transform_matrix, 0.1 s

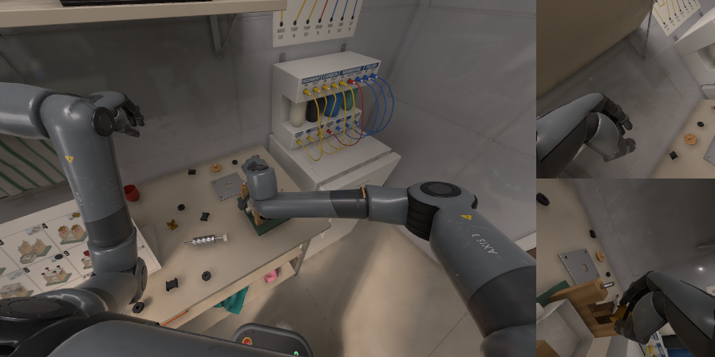R 592 120 154, 49 -22 -85, 68 71 21, 22, tips 17 27 123, 25 66 124, 6 64 124, -13 42 56. L 499 421 389, 41 12 -91, -88 -23 -42, 14, tips 16 -31 123, 25 -62 124, 6 -62 124, -13 -40 66. Base. Camera 129 13 650, 68 11 -73, 16 -99 0
right matrix: -0.553 0.675 0.489 0.592 0.672 0.708 -0.217 0.120 -0.492 0.209 -0.845 0.154; gripper: 0.022; thumb: 0.017 0.027 0.123; index: 0.025 0.066 0.124; middle: 0.006 0.064 0.124; ring: -0.013 0.042 0.056
left matrix: 0.259 -0.877 0.405 0.499 -0.966 -0.228 0.123 0.421 -0.015 -0.423 -0.906 0.389; gripper: 0.014; thumb: 0.016 -0.031 0.123; index: 0.025 -0.062 0.124; middle: 0.006 -0.062 0.124; ring: -0.013 -0.040 0.066
base: 0.000 0.000 0.000

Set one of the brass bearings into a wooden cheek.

right matrix: -0.555 0.676 0.484 0.589 0.674 0.707 -0.214 0.123 -0.487 0.208 -0.848 0.151; gripper: 0.007; thumb: 0.020 0.053 0.114; index: 0.024 0.053 0.120; middle: 0.006 0.051 0.119
left matrix: 0.259 -0.877 0.406 0.498 -0.966 -0.228 0.123 0.420 -0.015 -0.424 -0.906 0.389
